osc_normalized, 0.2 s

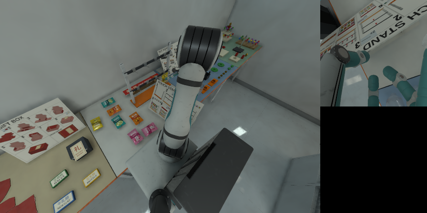R 325 -376 293, 4 29 -96, 19 -94 -28, 32, tips 0 -24 146, 110 -35 132, 14 19 147, -15 20 147, -111 -36 131. Base. Camera -6 136 864, 42 -39 -82, -68 -73 0

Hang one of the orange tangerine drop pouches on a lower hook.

[-0.066, 0.056, 0.009, -0.018, 0.090, -0.036, 0.64, 0.000, 0.008, -0.007, -0.010, 0.000, 0.010, -0.008, -0.006, -0.006, -0.002, 0.006, -0.003, 0.021, 0.004, 0.009, 0.000, 0.000, 0.000]
